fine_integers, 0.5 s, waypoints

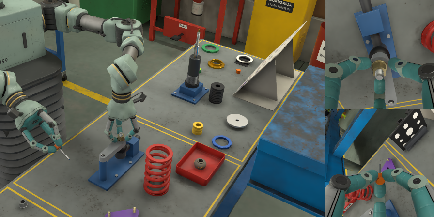R 593 -180 243, 90 8 -44, -40 -26 -88, 8, tips 0 -11 146, 11 6 146, -11 6 146. L 586 73 132, 0 0 -100, 90 43 0, 31, tips 0 23 146, 21 -11 146, -21 -12 146. Base. Camera 1343 -671 995, -51 64 -57, 75 66 7
59254,-17977,24326,-17818,12869,-10374,815,0,-1147,14578,1056,636,14602,-1067,639,14607,58620,7287,13168,-16807,-26486,0,3111,0,2332,14627,2061,-1148,14626,-2053,-1194,14598,0,0,0

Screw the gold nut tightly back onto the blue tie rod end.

59265,-17924,24318,-17816,12871,-10372,0,0,-130,14056,-842,-72,13499,914,-194,13409,58657,7298,13235,529,-31370,-88,3042,0,2369,14637,2009,-1086,14633,-2038,-1193,14601,7,3,-1
